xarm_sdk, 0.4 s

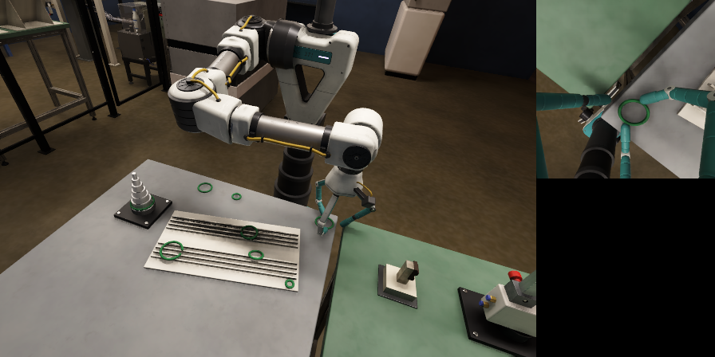R 371 197 -11, 0 0 -100, 29 -96 0, 49, tips 0 -31 174, 27 15 173, -27 15 173. Camera 888 195 530, -73 -26 -63, -39 92 8
arm.set_servo_cartesian([370.6, 197.1, -10.7, 179.9, -0.2, 17.1])
arm.set_gripper_position(238)
arm.move_thumb(0.0, -31.0, 173.7)
arm.move_index(26.9, 15.1, 173.4)
arm.move_middle(-26.9, 15.2, 172.9)

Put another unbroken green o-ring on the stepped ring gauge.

arm.set_servo_cartesian([370.7, 196.5, 8.9, 180.0, -0.3, 17.1])
arm.set_gripper_position(235)
arm.move_thumb(0.0, -31.1, 173.3)
arm.move_index(26.1, 15.2, 172.7)
arm.move_middle(-26.2, 15.2, 173.1)
